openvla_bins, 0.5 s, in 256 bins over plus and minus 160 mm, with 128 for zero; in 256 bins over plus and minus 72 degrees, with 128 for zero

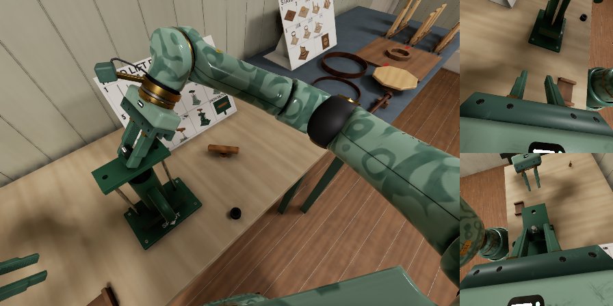R -194 5 392, -52 81 27, -67 -59 45, 30. L -393 233 408, 48 2 88, 74 53 -41, 36. Base. Head -12 52. Camera 584, 0 -62 -79

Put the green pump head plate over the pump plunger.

128 131 134 127 129 128 0 128 128 128 128 128 128 83 128 128 128 128 128
